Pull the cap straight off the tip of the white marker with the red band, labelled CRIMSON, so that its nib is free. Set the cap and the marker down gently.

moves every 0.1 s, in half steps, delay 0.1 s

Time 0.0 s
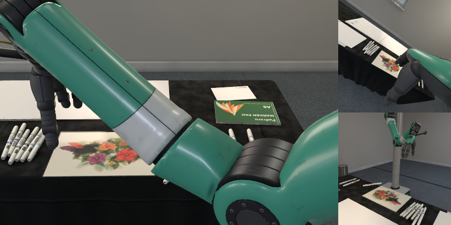C530 R449593402500600500498500600119t521486652i530630654m506630655

hold
R507500508500496500500t500506501i500494501m500494500
R517500517500492500500t500511501i500489501m500488500
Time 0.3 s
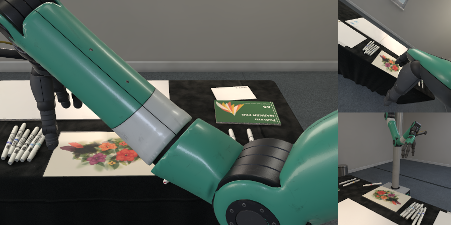C530 R450593402500600500498500600119t521487652i530629654m506630655

R533500537500486500500t500511501i500488500m500488500
R549504554500476500500t500512500i500489500m500488500
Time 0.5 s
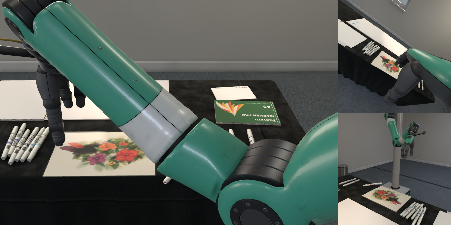C530 R452593405500600500494500600106t522495653i530620655m506622655

R560508566500472500500t500512500i500489500m500488500
R561512567500470500500t500512500i500488500m500488500
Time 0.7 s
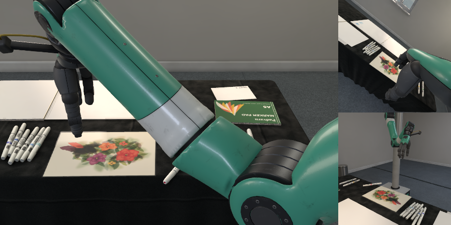C530 R458593411500600500484500599092t522502653i530614655m506615654

R561516567501470502500t500512500i500489500m500488500
R561520567501470502500t500511500i500488500m500488500
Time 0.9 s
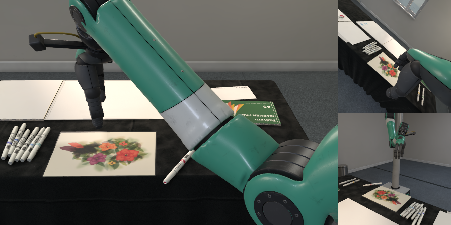C530 R464595419501600500472500596077t522509653i530606655m506607655

R559528564500472500500t500510500i500488500m500488500
R557532564500472500500t500509500i500488500m500488500
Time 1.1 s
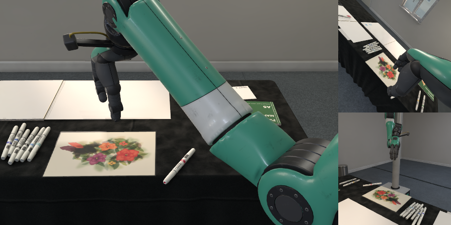C530 R471597426500600500461500592063t521516653i530599655m506599655

R556538561501470502500t500509500i500488500m500488500
R555546559501470502500t500509500i500489500m500488500
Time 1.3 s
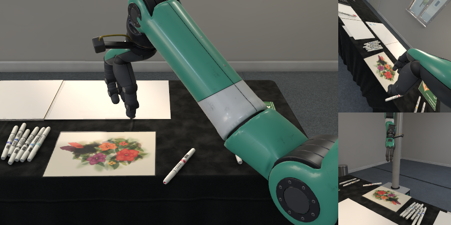C530 R477601433500600500451500587050t521521653i530591655m506592655

R552554556500472500500t500510500i500494500m500495500
R546560551500472500500t500505500i500499500
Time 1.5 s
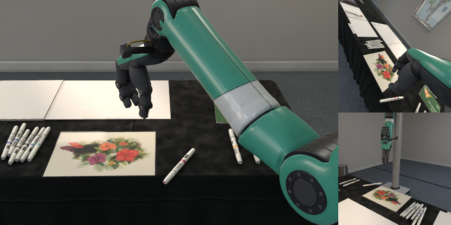C530 R483607440500600500442500581037t521527653i530584655m506584655

R542564546501470502500t501508498i500492498m500496499
R538570541501470502500t500501500i500498500m500497500
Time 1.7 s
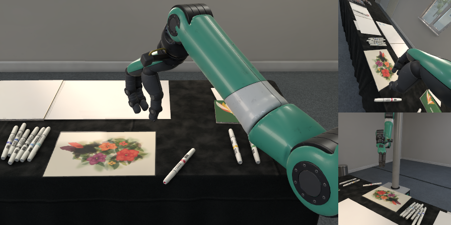C530 R488614445501600500433501574033t522531653i530583655m506584655

R533576537501472502500t500502500i500498500m500499500
R529580532500472500500t501514497i500493498m500496499
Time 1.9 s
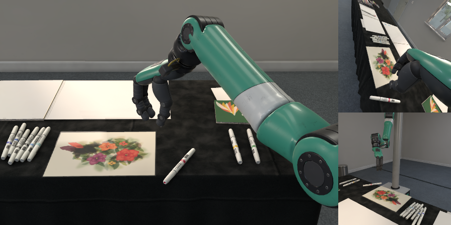C530 R492622450500600500425500566027t522533653i530579654m506581654

R524578525500472500500t500501500i500501500m500501500
R518570519501476502500t500504499i500498499m500498499
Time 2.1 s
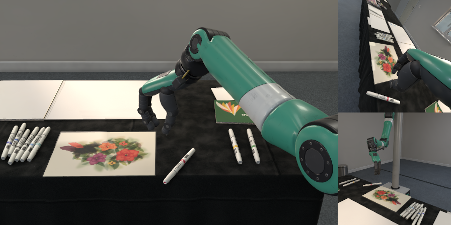C530 R495630453501600499418501557018t522540652i530576653m506580654

R510554511501482502500t499494502i500506502m500502501
R506534506502488499500i500503501
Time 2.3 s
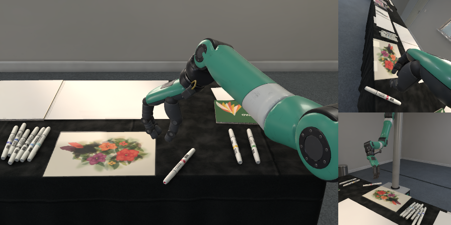C530 R497638455500600499413500550020t522538652i530578653m506580654

R503518501502494499500
R500506500
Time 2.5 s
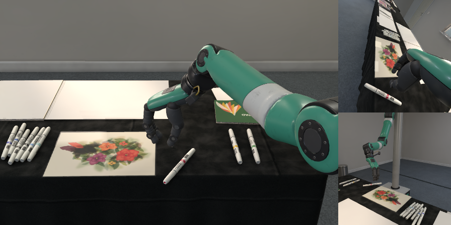C530 R497641456500600500411500546025t521535653i530581655m506581655

hold
hold
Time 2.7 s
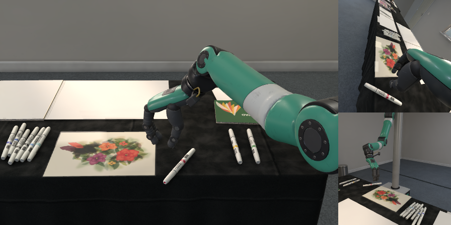C530 R497641456500600500411500546026t521535653i530581655m506581655

R508504497
R516512492
R528522488498502501500
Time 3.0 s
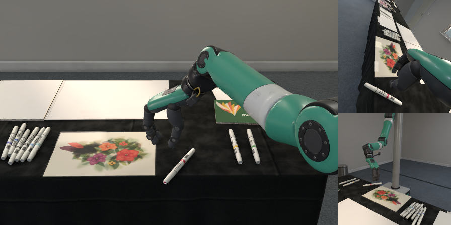C530 R498642455500600500411500546026t521535653i530581655m506581655

R535528485498504501500
R537534485500504500500
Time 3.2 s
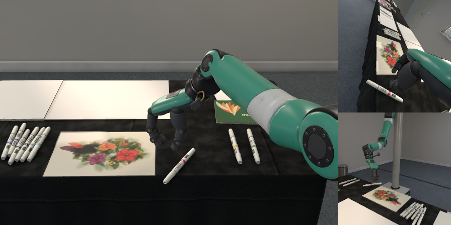C530 R500644454500600500412500547026t521535653i530581655m506581655

R531536485
R522536490500502500500
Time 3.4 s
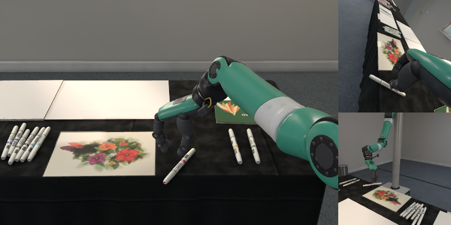C530 R505648453500600500412500548026t521535653i530581655m506581655

R513530495
R506526498500502500500
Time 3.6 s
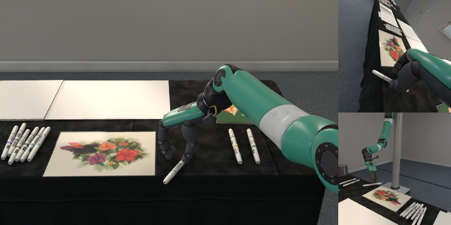C530 R507652451500600500413500549026t521535653i530581655m506581655

R500524500
R500518500
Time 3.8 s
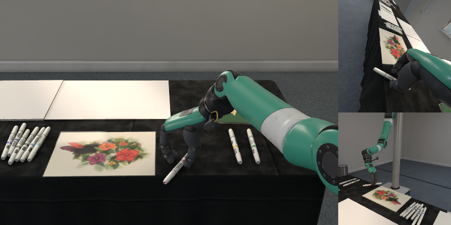C530 R508655451500600500413500549026t521535653i530581655m506581655

R500512500
hold
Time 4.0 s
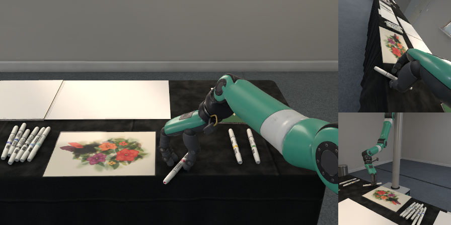C530 R508657451500600500413500549026t521535653i530581655m506581655

hold
hold
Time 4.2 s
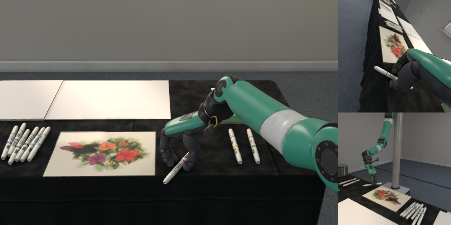C530 R508657451500600500413500550026t522535653i530581655m506581655

Rt500506500i500495500m500494500
hold
Rt500506500i500495500m500494500
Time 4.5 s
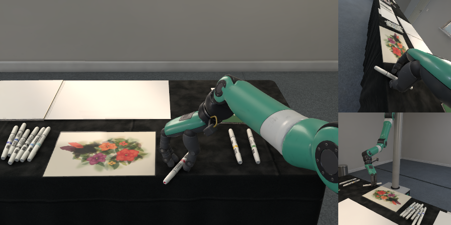C530 R508657451500600500413500549022t522536654i530579655m506578655

Rt500506500i500495500m500494500
Rt500506500i500495500m500494500
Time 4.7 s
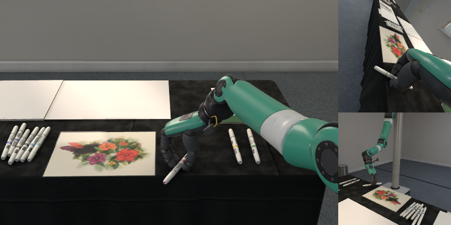C530 R508657451500600500413500549016t522539654i530576655m506575655

Rt500506500i500494500m500494500
Rt500502499i500494500m500499499
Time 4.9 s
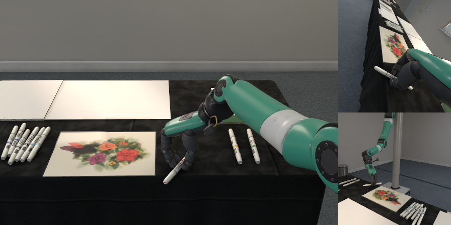C530 R508657451500600500413500549011t522541654i530573655m506572655

Rt500506498i500498499m500498499
Rt500510497i500497498m500497498
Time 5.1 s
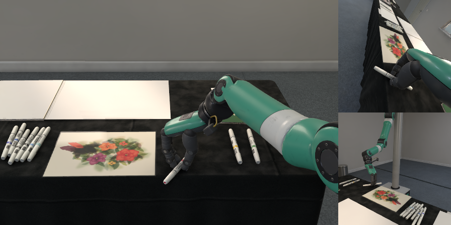C530 R508657451500600500413500549010t522540654i530571656m506571655

Rt501513496i500495497m500496498
R501504502500502500500
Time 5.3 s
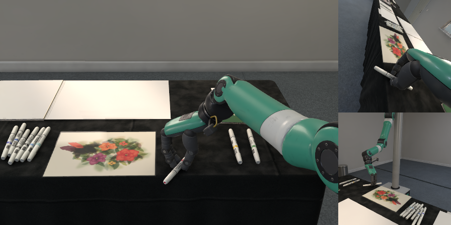C530 R508657451500600500413500549010t521541654i530571655m506571655

R501502508500508500500m500496498
R502502518500516500500
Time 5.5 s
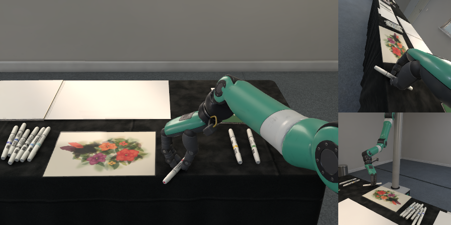C530 R508657452500600500414500551009t522542653i530571654m506571655

R505502530500524500500
R506502534500528500500
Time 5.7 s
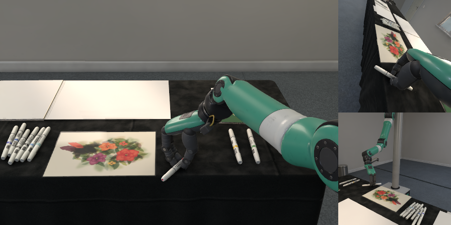C530 R508657454500600499418500557009t522542653i530572654m505571654

R505502532502526499500
R505502526502520499500
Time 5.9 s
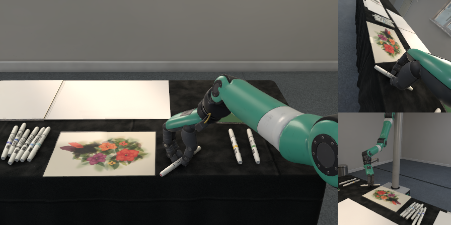C530 R509657457500600499424501565009t522542653i530572654m505571654

R504502518502514499500
R502502510503508501500
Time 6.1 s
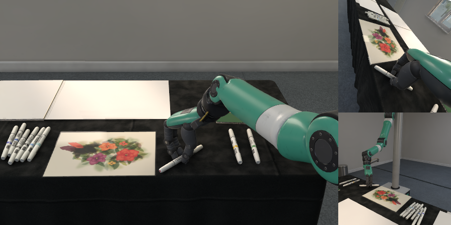C530 R509657460500600499429501570009t522542653i530572654m505571654

hold
hold
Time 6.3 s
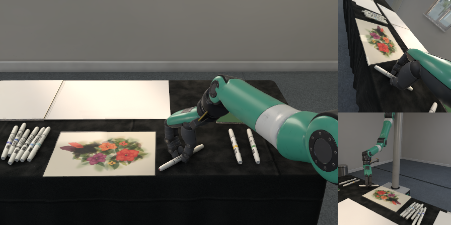C530 R509657461500600499430500572009t522542653i530572654m505571654

R500500500t500509498i500495499m501497499
R500498500t500503500i500498500m500499500
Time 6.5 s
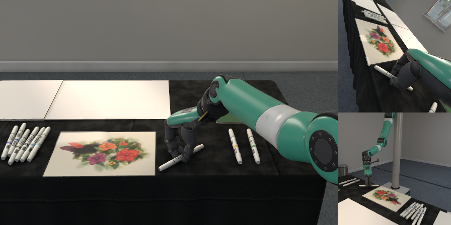C530 R509657461500600500430500572009t522542653i530572654m505571654

R500490500t500499500i500501500m500501500
R500478500t500499500
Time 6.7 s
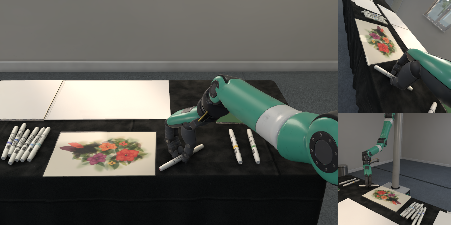C530 R509657461500600500430500572010t522542654i530572655m506572655

R500464500t500498499i500502499m500502499
R500458500499502498500t500498500i500503500m500503500
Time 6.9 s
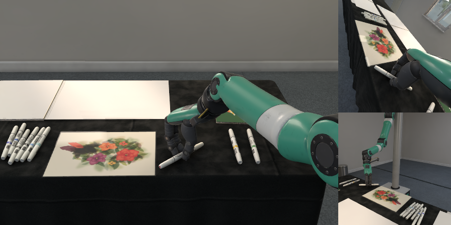C530 R509654461499600500430500572012t522540654i530573655m505572655

R500470500497510499500t500495500i500506500m500507500
R499488498497522499500t500497500
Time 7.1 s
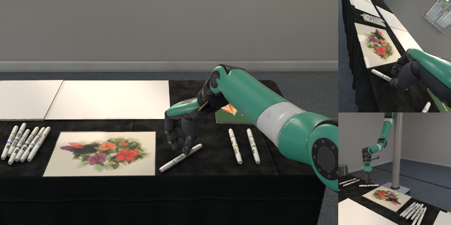C530 R509649461500600500431500573015t522539653i530575654m505574654

R500496494496540499500
R499496492494554500500
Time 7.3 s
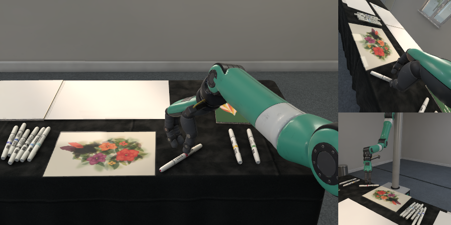C530 R509649460500600498440501580022t522537653i530579654m505579654

R501496491494560500500
R501496491494560500500
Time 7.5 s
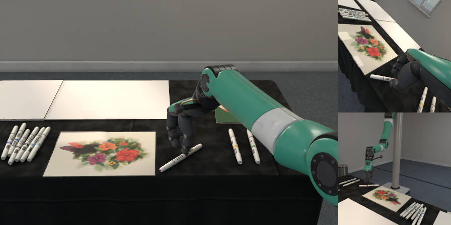C530 R509648459499600496459503591022t522537653i530579654m505579654

R501494491494560502500
R501494491494562502500
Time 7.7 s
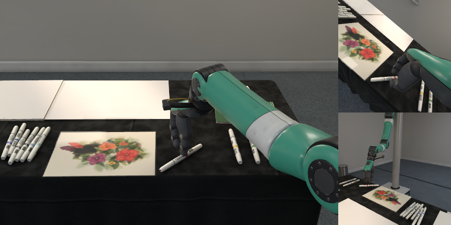C530 R509648458497600493480506598022t522537653i530579654m505579654

R500494489494562502500
R500494489494562502500
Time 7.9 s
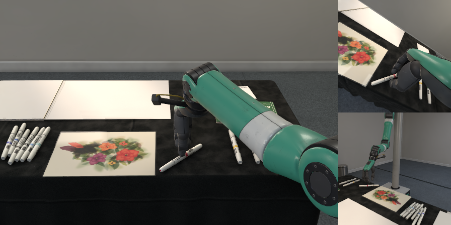C530 R509647457494599492504508600022t522537653i530579654m505579654

R500496489494562502500
R500496489495560504500
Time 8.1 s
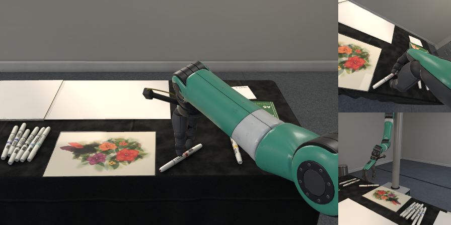C530 R509647456490599492527510596022t522537653i530579654m505579654

R501496491497554503500
R501498491497546503500
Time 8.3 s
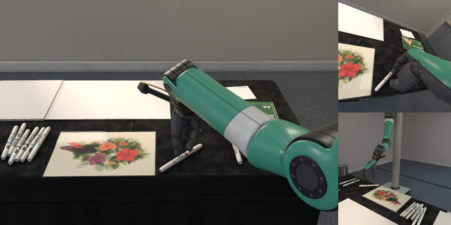C530 R509646455486599493547512587022t522537653i530579654m505579654

R502498493498534501500
R501498496498520501500
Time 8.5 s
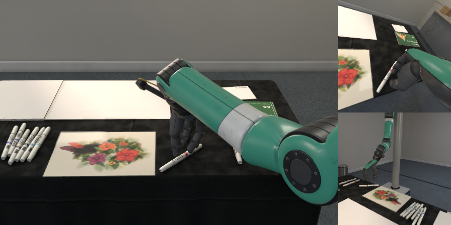C530 R509646454484599495560514579022t522537653i530579654m505579654

R499500498498508501500
R499500498
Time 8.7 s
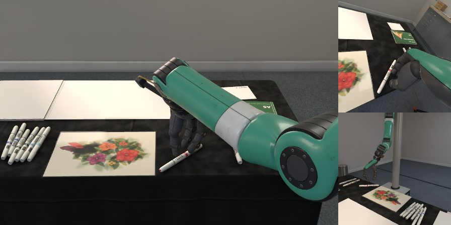C530 R509646453483599496565514575022t522537653i530579654m505579654

hold
hold
R492510507
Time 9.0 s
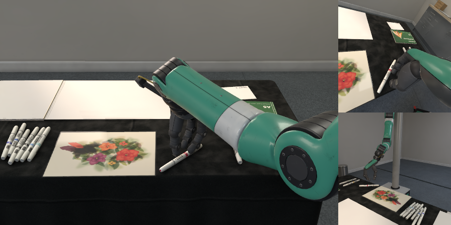C530 R509646453483599495565514575022t522537653i530579654m505579654

R485522512
R481526513
